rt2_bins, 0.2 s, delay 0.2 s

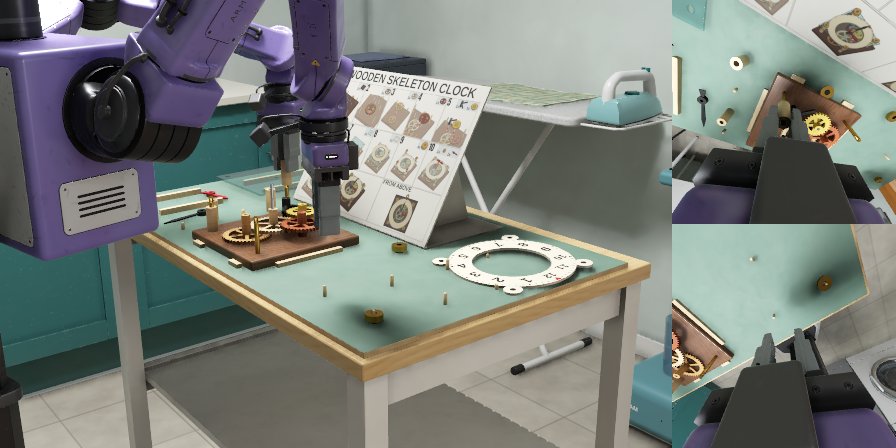R 360 -239 132, 0 0 -100, -56 -83 0, 30. L 593 93 125, 0 0 -100, 8 -100 0, 19. Base. Camera -486 -1072 501, 69 66 -30, 69 -73 -2

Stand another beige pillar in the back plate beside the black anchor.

0 128 128 128 128 128 128 174 128 128 121 128 128 128 254 128 128 128
